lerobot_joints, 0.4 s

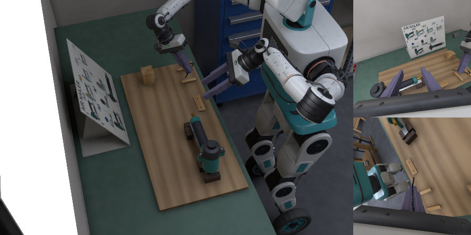R joints 91 46 -92 85 -59 96 -9, 418 -196 130, -42 31 -86, 64 -56 -52, 3. L joints 132 42 -101 138 75 -73 -92, 437 88 302, 72 -19 -67, -25 -97 0, 61. Torso joints 391. Base. Camera 817 1167 1487, -16 -63 -76, -96 27 -3
{"right_j1.pos": 91.1, "right_j2.pos": 45.8, "right_j3.pos": -92.4, "right_j4.pos": 85.0, "right_j5.pos": -58.8, "right_j6.pos": 96.0, "right_j7.pos": -9.2, "right_grip.pos": 3, "left_j1.pos": 131.6, "left_j2.pos": 42.1, "left_j3.pos": -100.6, "left_j4.pos": 138.0, "left_j5.pos": 75.0, "left_j6.pos": -72.9, "left_j7.pos": -92.5, "left_grip.pos": 47, "t1.pos": 390.8, "forward.pos": 0.0, "left.pos": 0.0, "turn_left.pos": 0.0}

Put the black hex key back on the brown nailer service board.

{"right_j1.pos": 91.2, "right_j2.pos": 52.9, "right_j3.pos": -93.9, "right_j4.pos": 101.8, "right_j5.pos": -74.9, "right_j6.pos": 91.1, "right_j7.pos": -21.5, "right_grip.pos": 0, "left_j1.pos": 131.6, "left_j2.pos": 42.1, "left_j3.pos": -100.6, "left_j4.pos": 138.0, "left_j5.pos": 75.0, "left_j6.pos": -72.9, "left_j7.pos": -92.4, "left_grip.pos": 47, "t1.pos": 390.8, "forward.pos": -0.1, "left.pos": 0.0, "turn_left.pos": 0.0}
